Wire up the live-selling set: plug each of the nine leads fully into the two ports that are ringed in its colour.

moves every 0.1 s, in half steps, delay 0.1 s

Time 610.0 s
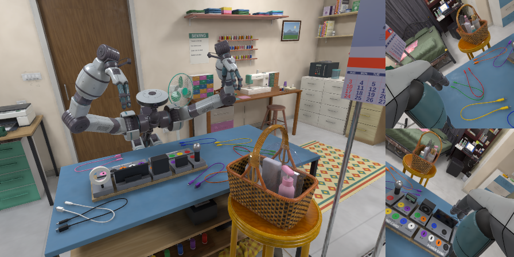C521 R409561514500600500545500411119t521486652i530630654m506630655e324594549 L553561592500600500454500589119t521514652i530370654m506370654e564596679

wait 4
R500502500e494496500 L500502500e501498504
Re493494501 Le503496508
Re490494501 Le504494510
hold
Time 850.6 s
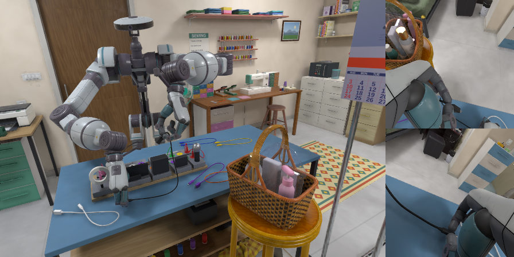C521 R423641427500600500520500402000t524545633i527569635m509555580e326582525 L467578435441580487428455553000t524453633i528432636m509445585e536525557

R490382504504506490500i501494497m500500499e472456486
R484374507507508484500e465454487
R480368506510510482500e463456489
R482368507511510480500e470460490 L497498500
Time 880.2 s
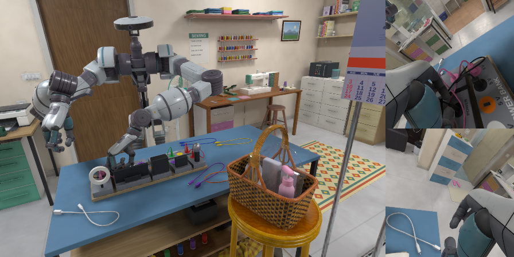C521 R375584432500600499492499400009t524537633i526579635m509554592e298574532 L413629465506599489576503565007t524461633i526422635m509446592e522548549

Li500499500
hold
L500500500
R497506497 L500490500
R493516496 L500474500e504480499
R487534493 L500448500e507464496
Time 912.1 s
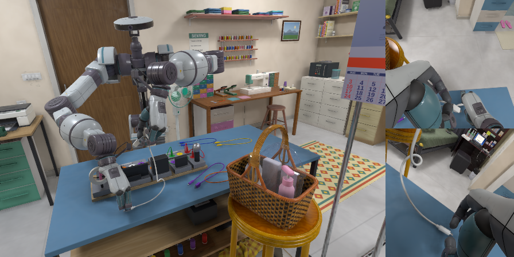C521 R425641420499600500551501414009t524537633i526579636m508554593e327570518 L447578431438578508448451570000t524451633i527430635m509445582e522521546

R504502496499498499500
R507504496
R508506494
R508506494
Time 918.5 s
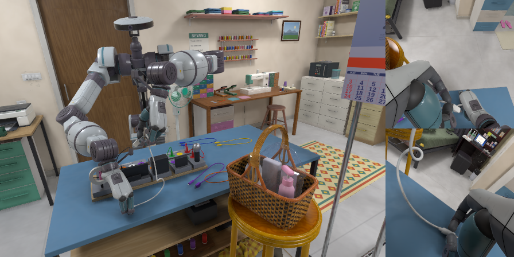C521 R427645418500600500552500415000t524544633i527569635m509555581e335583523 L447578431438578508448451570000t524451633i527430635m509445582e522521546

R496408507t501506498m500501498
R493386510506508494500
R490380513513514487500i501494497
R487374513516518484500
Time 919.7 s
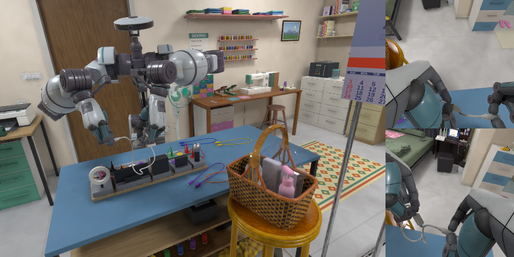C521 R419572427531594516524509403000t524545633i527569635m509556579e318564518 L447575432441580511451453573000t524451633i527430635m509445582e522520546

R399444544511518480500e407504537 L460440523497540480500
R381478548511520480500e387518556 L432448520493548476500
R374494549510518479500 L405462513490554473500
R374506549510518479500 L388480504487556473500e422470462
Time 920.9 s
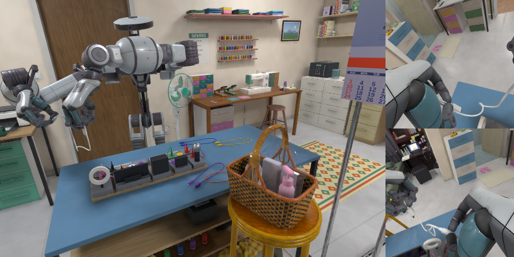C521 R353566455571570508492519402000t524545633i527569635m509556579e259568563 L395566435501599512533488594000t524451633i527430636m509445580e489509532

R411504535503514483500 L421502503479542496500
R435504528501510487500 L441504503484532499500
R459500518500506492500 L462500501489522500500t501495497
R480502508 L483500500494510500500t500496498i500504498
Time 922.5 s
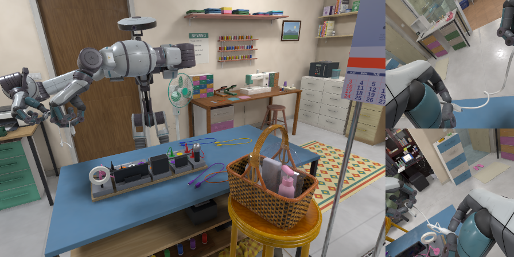C521 R342566470580560502486522403000t524545633i527569635m509556579e251558595 L386566444506600496559500581000t524451634i527430636m509445582e488512538

B469534500
B468537500
B467538500
B466539500
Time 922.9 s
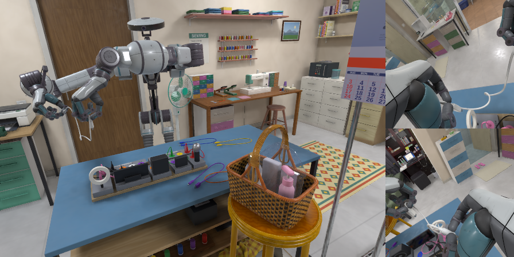C521 R352566484580560502486522403000t524545633i527569635m509556579e260558607 L396566457506600496559500581000t524451634i527430636m509445582e496512550

B466538500
B467537500
B469535500
B472532500
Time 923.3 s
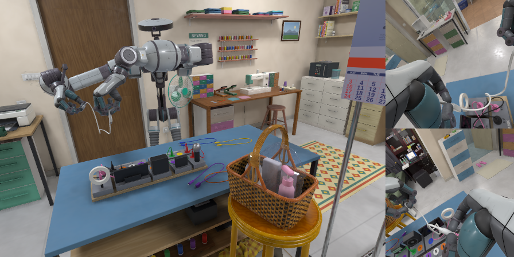C521 R365566500580560501486521403000t524545633i527569635m509556579e272558623 L410565474506600496559500581000t524451634i527430636m509445582e509512566

B476528500
B480523500
B484517500
B489512500
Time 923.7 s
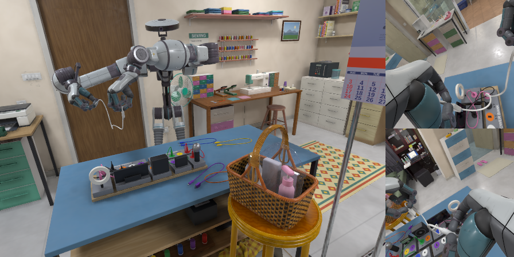C521 R374566512580561501485521403000t524545633i527569635m509556579e282558635 L419565485506600496559500581000t524451634i527430636m509445582e519512578

hold
hold
hold
hold
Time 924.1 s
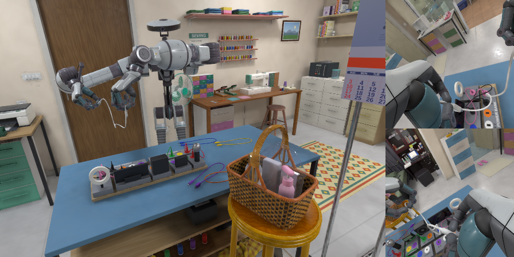C521 R376566514580561501485521403000t524545633i527569635m509556579e285558638 L420565487506600496559500581000t524451634i527430636m509445582e521512582

hold
hold
hold
hold
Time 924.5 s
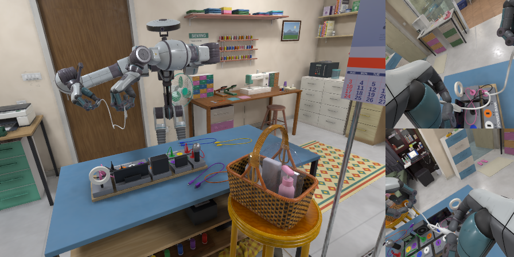C521 R376566514580560501486521403000t524545633i527569635m509556579e284558638 L420565487506600496559500581000t524451634i527430636m509445582e521512581

hold
hold
hold
hold
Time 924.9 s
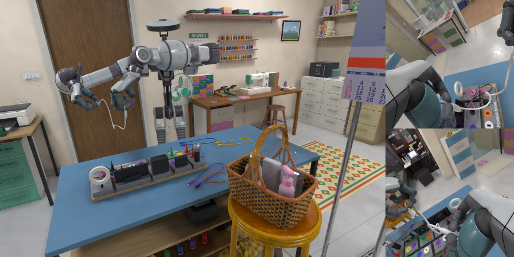C521 R376566513580560502486522403000t524545633i527569635m509556579e284558638 L420566487506600496559500581000t524451634i527430636m509445582e521512581

R499510501 L499518501
R497524500 L497542500
R496544499 L496576499
R497554497 L493594496e497546497
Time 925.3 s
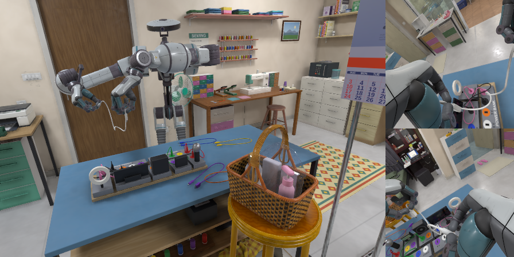C521 R375569514580560501485521403000t524545633i527569635m509556579e284558639 L420571487506600496559500581000t524451634i527430636m509445582e521514581

R496566499 L493616499e493556496
R494572500 L492626500e489562497
R493576501 L492632500e487570499
R494576500500502500500 L492630500499502501500i501504498m500500501e483570500
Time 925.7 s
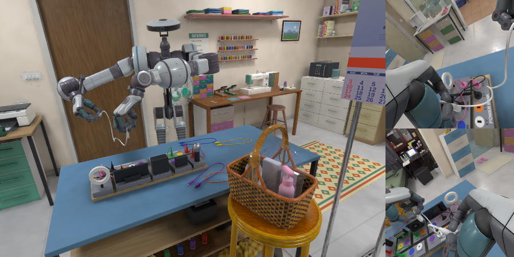C521 R374583514580560502486522403000t524545633i527569635m509556579e285563641 L418595487506600496559499581000t524451634i527430636m509445582e520525580

R494570500 L496620499i501503498e484564501
R496554499 L497600500t501496498i501504498
R497540500 L500570500
R497526500 L499544501m500500499
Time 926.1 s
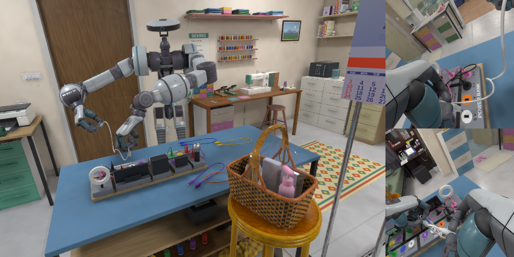C521 R373596513580560501485522404000t524545633i527569635m509556579e286568644 L417618487505600496559500580000t524451634i527430636m509445582e516538581

L500518500t500497498i500503498
R499504501 Lm499500500
Lm500500501
hold
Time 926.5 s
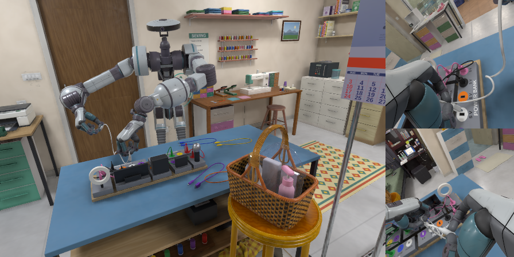C521 R373598513580561501485522404000t524545633i527569635m509556579e287569644 L417621487505600496559500580000t524451633i527430636m508445582e515542581

hold
L501502499497494497500
L501504499493488496500
L501504501490486496500
R500500500 L501504501489486494500
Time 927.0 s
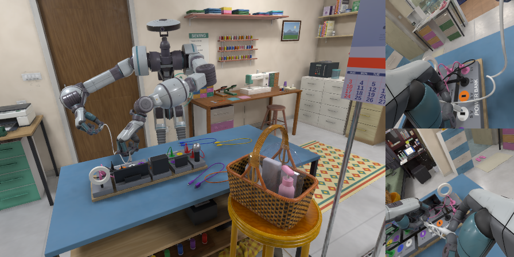C521 R373598513580561501485522404000t524545633i527569635m509556579e287569644 L418622486507600494556501583000t524451633i527430636m509445583e515542581

L501508501489486494500e493492499
L501510501492486494500e489494497
Rt501504499i501493496 L500512500
L500514500497496497500
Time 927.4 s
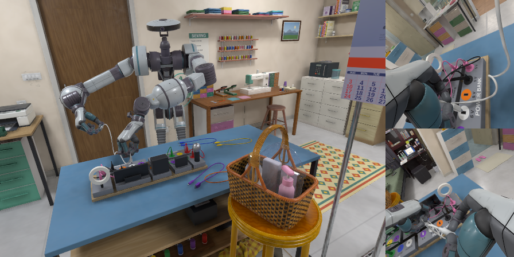C521 R373598513580561501485522404000t524545633i527569635m509556579e287569644 L418623486511599488548505588000t524451633i527430636m509445583e514541581

hold
hold
L500500500
hold
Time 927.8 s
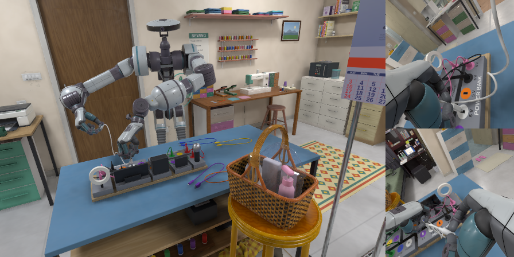C521 R373598513580561501485522404000t524544633i527569635m509556579e287569644 L418625486513598487546506588000t524451633i527430636m509445583e514542581

hold
hold
hold
hold
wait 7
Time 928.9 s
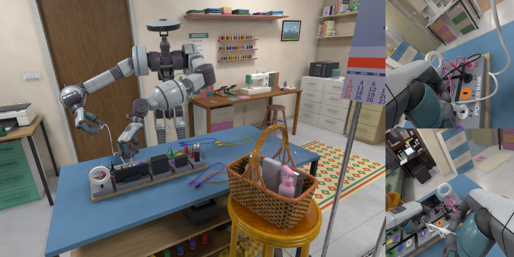C521 R373598513580561501485522404000t524544633i527569635m509556579e287569644 L418625486513598487546506588000t524451633i527430636m509445583e514542581

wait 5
L501504501
L500506503
L499510501
L499508499
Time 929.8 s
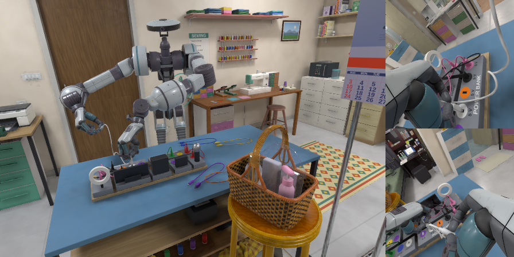C521 R373598513580561501485522404000t524544633i527569635m509556579e287569644 L418626487513598487546506588000t524451633i527430636m509445583e514542581

L501510499
L500508500
hold
Lt501496498i501504498
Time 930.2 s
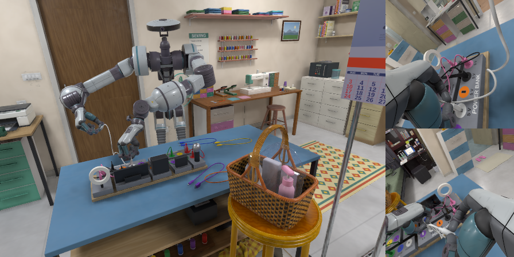C521 R373598513580561501485522404000t524544633i527569635m509556579e287569644 L418627486513598487546506588000t524451633i527430635m509445583e513543581

L500504500i501505498m500500499
Lt501495498m500500497
Lt501494497i501506497m500499497
hold
